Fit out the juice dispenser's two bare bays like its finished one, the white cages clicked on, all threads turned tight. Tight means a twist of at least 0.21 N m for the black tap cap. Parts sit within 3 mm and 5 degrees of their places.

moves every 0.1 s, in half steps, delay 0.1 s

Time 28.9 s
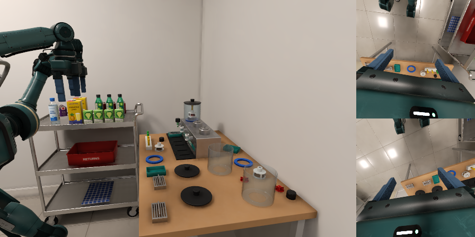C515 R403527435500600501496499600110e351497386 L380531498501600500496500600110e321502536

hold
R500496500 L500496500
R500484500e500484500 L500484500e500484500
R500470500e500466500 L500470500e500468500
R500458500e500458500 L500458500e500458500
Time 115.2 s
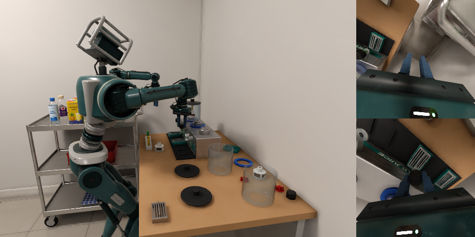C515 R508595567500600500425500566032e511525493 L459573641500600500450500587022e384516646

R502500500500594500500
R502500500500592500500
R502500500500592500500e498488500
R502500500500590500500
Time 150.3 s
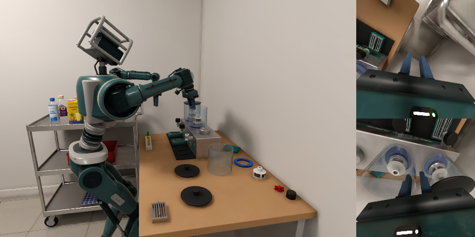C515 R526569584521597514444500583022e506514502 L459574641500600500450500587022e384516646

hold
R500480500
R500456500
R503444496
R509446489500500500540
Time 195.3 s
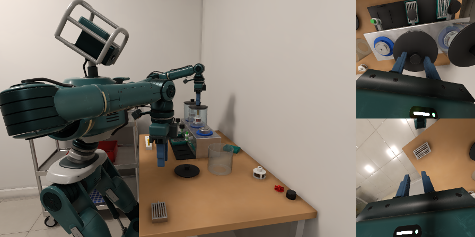C515 R487570392500600500518500598030e437518337 L532554572500600500518500598050e463521588

L519438490500490498540
L540458477502480496540e531464472
L560486463501470492540
L573516455501464492500
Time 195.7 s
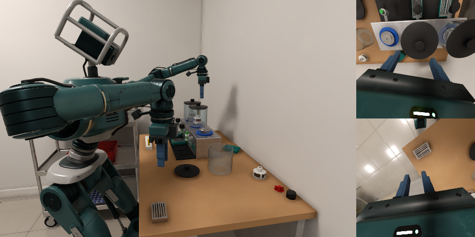C515 R487570392500600500518500598030e437518337 L541545567504600500503500600086e470514582

L581538452501460490500
L581552452501458490500
L575560453501458490500
L571568457503458490500e545506456
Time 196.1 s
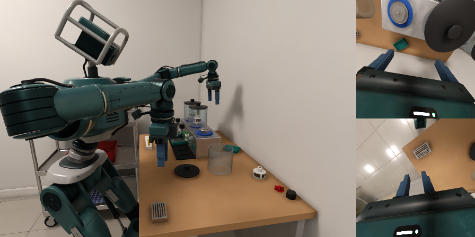C515 R487570392500600500518500598030e437518337 L558556556509600503471500596108e482514572

L568572462503458490500
L562578464505458489500
L558582467505458489500
L557586469505458489500
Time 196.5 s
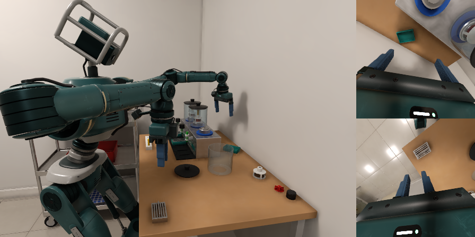C515 R487570392500600500518500598030e437518337 L572572548514598510442500582108e492519561

L551588472507460491500
L542592477507464493500e540544435
L532594482505470495500e531548438
L519584490503484496500e519546461
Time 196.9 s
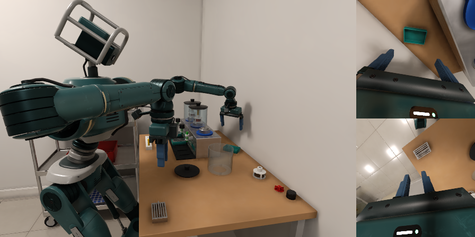C515 R487570392500600500518500598030e437518337 L582592543514597519422499562108e501529546

L508574497e506536483
L500568500
L498564500
L500550500
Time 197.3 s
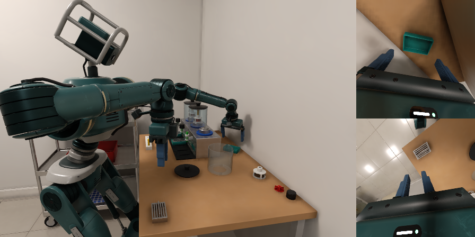C515 R487570392500600500518500598030e437518337 L583608542515597520421500561108e502537543

L500536500
L500518500
hold
hold
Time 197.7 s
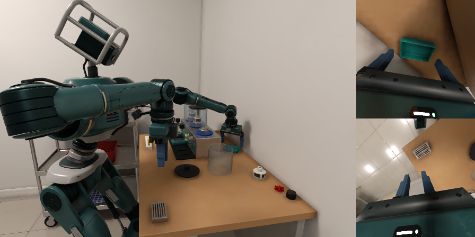C515 R487570392500600500518500598030e437518337 L583613542515597520421500561108e503540542

hold
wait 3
L500518500498496500500
L498536502498492500500
L498540500
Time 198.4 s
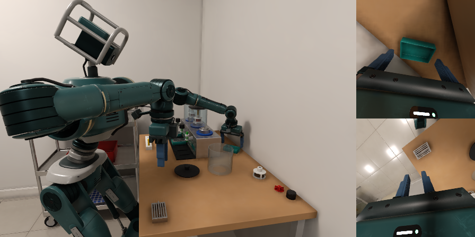C515 R487570392500600500518500598030e437518337 L583617542515597520419500559108e503543540

L500530500
L500518500
hold
hold
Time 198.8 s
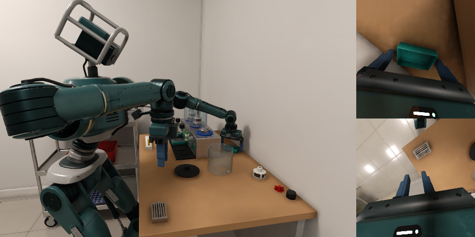C515 R487570392500600500518500598030e437518337 L583621542514597520419500558108e503546538

L500498500500500500477
L500500500
hold
hold
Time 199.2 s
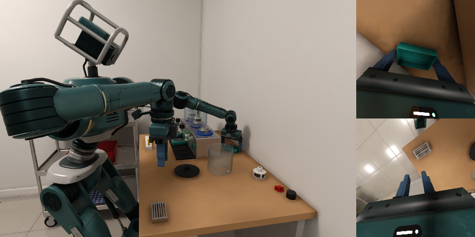C515 R487570392500600500518500598030e437518337 L583621542514597520419500558090e503546538

hold
hold
L500500500500500500495
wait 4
L500482500
L500464500
L500450502
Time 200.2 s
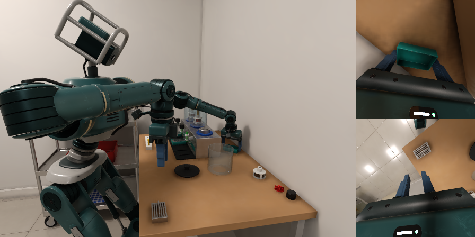C515 R487570392500600500518500598030e437518337 L583618542515597520419500558089e503543540

L500446500
L500444500
Re500502500 L500444500e499462508
L500444502
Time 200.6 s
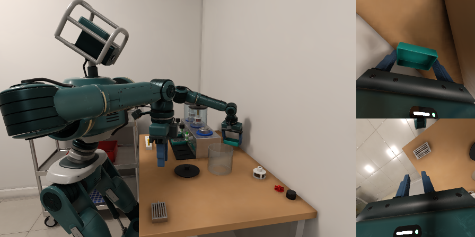C515 R487570392500600500518500598030e437518337 L583607542515597520419500558089e502536544

L500444500
L496446498
L489446495
L472444483
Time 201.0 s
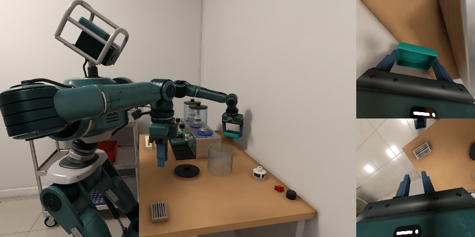C515 R487570392500600500518500598030e437518337 L582594542515597520419500558089e501529547

L450442472
L431444464e468446550
L423446459500500502500
L416454454
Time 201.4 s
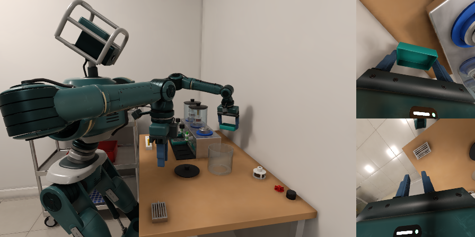C515 R487570392500600500518500598030e437518337 L568580534515597520419501558089e494518558

L414462452
L411474450
L409486451
L407500449e482484516
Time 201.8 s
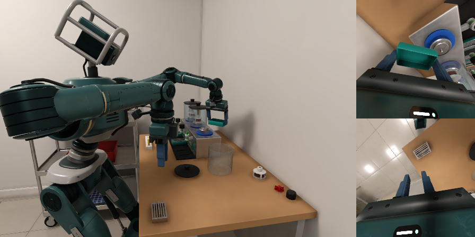C515 R487570392500600500518500598030e437518337 L551574525515597520419500559089e487513565

L409512449e487486510
L416522454
L429528462
L450528474
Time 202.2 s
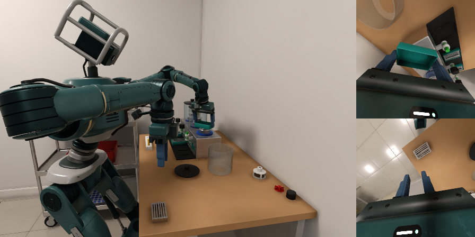C515 R487570392500600500518500598030e437518337 L532577514515597520419501559089e486512566

L472526483
L489516493
L498506498
hold
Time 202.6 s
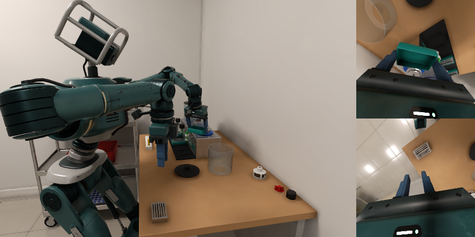C515 R487570392500600500518500598030e437518337 L527581511515597520419500558089e487513566

hold
B500500501
B500500505
B499498513
B498496523
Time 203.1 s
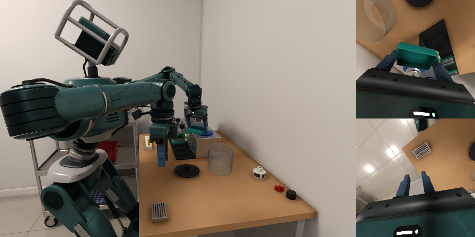C515 R488570394500600500516500599030e440518337 L526581513514597520418500557089e484513567

B497495532
B496493540
B495492548
B495491555
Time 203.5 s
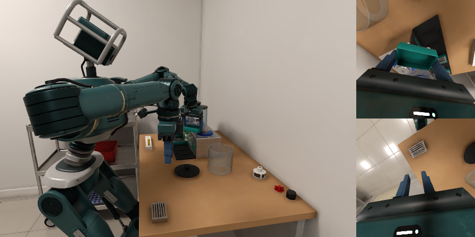C515 R493570400500600500506500600030e453518339 L519581523512597522413500548089e469513573

B495490562
B494488568
B494488572
B494488575
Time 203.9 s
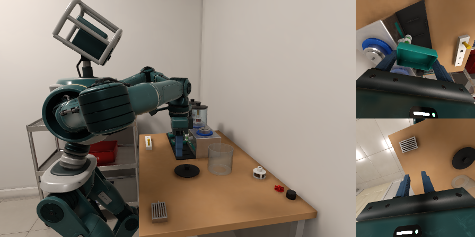C515 R501570414500600500487500599030e474518347 L502581539508597524405500530089e443513579

B493487577
B493486579
B493486579
B494487578
